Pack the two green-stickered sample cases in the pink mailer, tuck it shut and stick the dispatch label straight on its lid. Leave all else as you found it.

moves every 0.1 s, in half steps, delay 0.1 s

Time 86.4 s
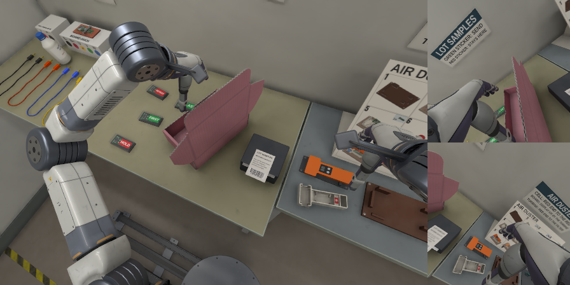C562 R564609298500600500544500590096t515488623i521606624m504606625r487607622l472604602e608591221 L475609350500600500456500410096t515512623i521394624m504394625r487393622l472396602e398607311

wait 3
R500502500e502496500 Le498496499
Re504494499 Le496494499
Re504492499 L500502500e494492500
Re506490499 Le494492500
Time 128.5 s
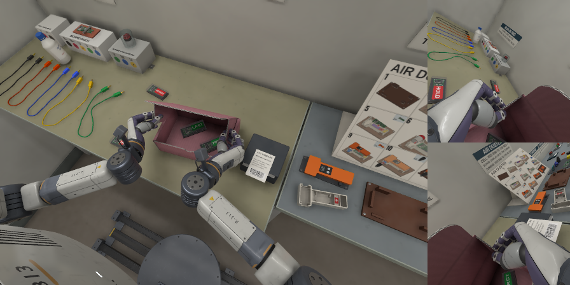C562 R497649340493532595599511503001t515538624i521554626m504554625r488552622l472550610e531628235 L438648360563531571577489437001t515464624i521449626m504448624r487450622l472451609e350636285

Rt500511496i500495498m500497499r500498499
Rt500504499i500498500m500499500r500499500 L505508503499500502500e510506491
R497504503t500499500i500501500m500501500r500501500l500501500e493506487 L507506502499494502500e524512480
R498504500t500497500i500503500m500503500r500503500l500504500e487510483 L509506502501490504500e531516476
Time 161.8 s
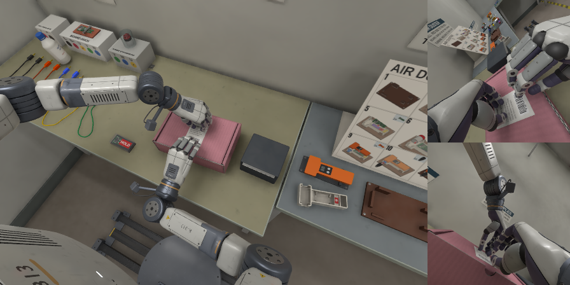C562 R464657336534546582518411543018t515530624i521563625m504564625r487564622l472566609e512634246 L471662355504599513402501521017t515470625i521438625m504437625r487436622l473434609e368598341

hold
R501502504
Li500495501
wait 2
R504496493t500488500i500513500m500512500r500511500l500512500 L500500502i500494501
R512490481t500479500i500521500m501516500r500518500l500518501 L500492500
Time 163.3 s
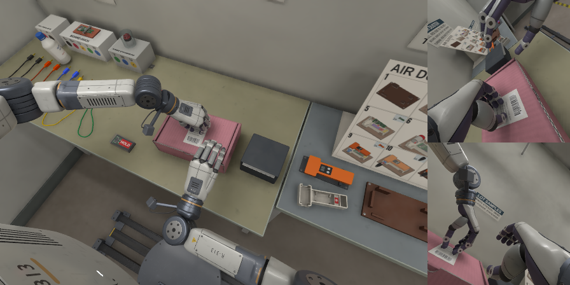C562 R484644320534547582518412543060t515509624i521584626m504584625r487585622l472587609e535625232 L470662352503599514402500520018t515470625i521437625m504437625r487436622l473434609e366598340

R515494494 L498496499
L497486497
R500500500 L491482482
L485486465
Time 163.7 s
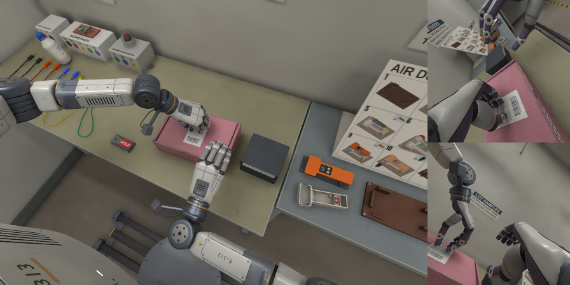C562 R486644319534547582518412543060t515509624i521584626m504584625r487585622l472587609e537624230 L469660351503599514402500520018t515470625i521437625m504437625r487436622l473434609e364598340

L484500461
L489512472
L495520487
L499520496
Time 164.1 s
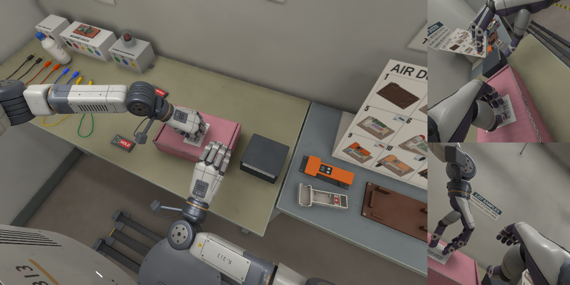C562 R486643319534546582518411543060t515509624i521584626m504584625r487585622l472587609e537624230 L466661345503599514402500520018t515470625i521437625m504437625r487436622l473434609e361599339

hold
L500506500
Li500499501
Li500498501
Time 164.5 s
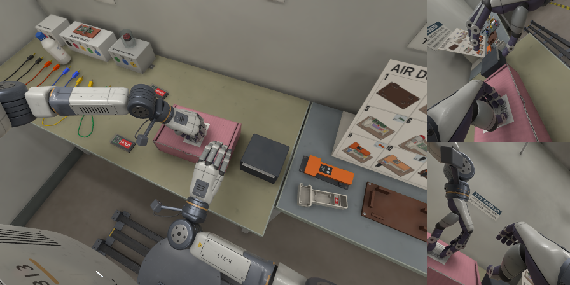C562 R486643319534546582518411543060t515509624i521584626m504584625r487585622l472587609e537624230 L466662344504599514402501520018t515470625i521438625m504437625r487436622l473434609e361599339

L500502500t500505500i500492501m500494500r500495500l500495500
L498478500t500517500i500479500m500482500r500483500l500484500
L495450503t500517500i500475500m500482500
L476426512i500484499r500488500
L449424519i500497500l500495500e450450506
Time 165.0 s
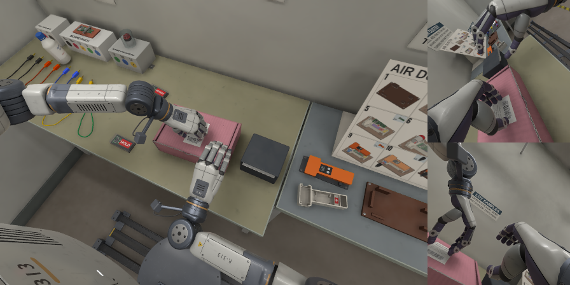C562 R486644319534547582518412543060t515509624i521584626m504584625r487585622l472587609e537624230 L466655345503599514402501520051t515485625i521417626m504420626r487420622l473419609e359595340

L425436529e429446497
R498500500 L412450536i500503500
L411460539
L419466532
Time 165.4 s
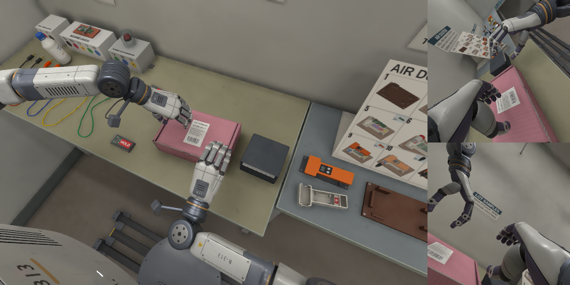C562 R486644319534547582518411543060t515509624i521584626m504584625r487585622l472587609e537624230 L450642351503599514402501520055t515488625i521418625m504418626r487418622l473416609e343585338

L442474523
L465484515
L485492508
hold
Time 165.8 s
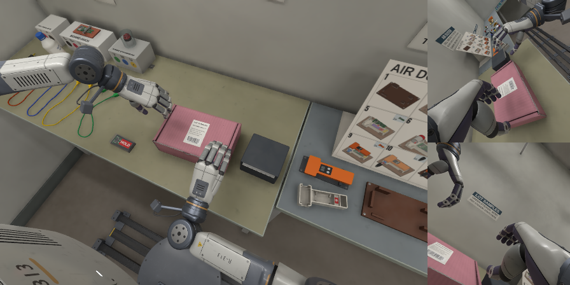C562 R486644319534546582518411543060t515509624i521584626m504584625r487585622l472587609e537624230 L439638356504599514402501520055t515488625i521418625m504418626r487418622l473416609e336582335

hold
L500502500
hold
hold
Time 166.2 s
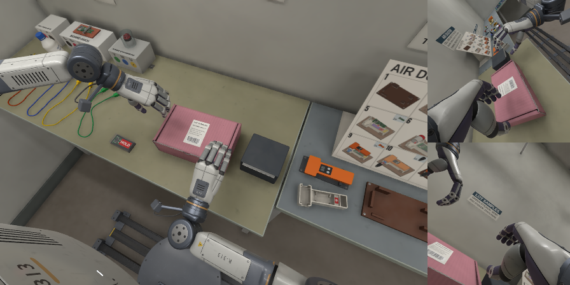C562 R486644319534547582518411543060t515509624i521584626m504584625r487585622l472587609e537624230 L439638356503599514402500520055t515488625i521418625m504418626r487418622l473416609e336582335

hold
hold
hold
hold
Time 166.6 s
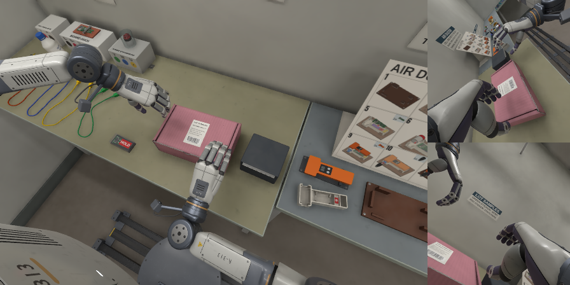C562 R486644319534547582518411543060t515509624i521584626m504584625r487585622l472587609e537624230 L439638356503599514402500520055t515488625i521418625m504418626r487418622l473416609e336582335

hold
hold
hold
hold
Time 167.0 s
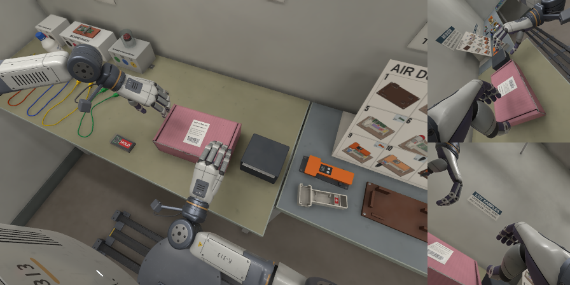C562 R486644319534547582518411543060t515509624i521584626m504584625r487585622l472587609e537624230 L439638356503599514402500520055t515488625i521418625m504418626r487418622l473416609e336582335

done
